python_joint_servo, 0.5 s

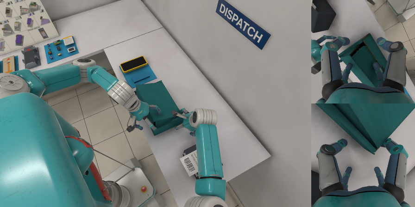R joints 60 18 -55 67 69 -72 61, 530 -12 45, 6 37 -93, 98 -18 -1, 94, tips 0 -54 123, 53 0 123, 0 54 123, -53 0 123. L joints 47 34 -52 124 -131 91 -102, 382 73 114, 26 -29 -92, -96 2 -28, 86, tips 0 48 124, 47 0 123, 0 -51 123, -48 0 123. Torso joints 472. Base. Camera 253 -222 792, 26 44 -86, 81 -58 -6
right.servo_j([1.053, 0.315, -0.958, 1.163, 1.199, -1.248, 1.061])
right.gripper.move(0.094)
right.move_thumb(0.000, -0.054, 0.123)
right.move_index(0.053, 0.000, 0.123)
right.move_middle(0.000, 0.054, 0.123)
right.move_ring(-0.053, 0.000, 0.123)
left.servo_j([0.815, 0.598, -0.909, 2.167, -2.278, 1.590, -1.788])
left.gripper.move(0.086)
left.move_thumb(0.000, 0.048, 0.124)
left.move_index(0.047, 0.000, 0.123)
left.move_middle(0.000, -0.051, 0.123)
left.move_ring(-0.048, 0.000, 0.123)
torso.move(0.472)
base.move(0.000, 0.000, 0.000)

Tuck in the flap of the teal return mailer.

right.servo_j([1.054, 0.313, -0.960, 1.161, 1.199, -1.249, 1.059])
right.move_ring(-0.054, 0.000, 0.123)
left.servo_j([0.804, 0.600, -0.920, 2.175, -2.281, 1.587, -1.789])
left.gripper.move(0.100)
left.move_thumb(0.000, 0.058, 0.123)
left.move_index(0.057, 0.000, 0.123)
left.move_middle(0.000, -0.056, 0.124)
left.move_ring(-0.058, 0.000, 0.123)
base.move(0.000, 0.000, 0.001)
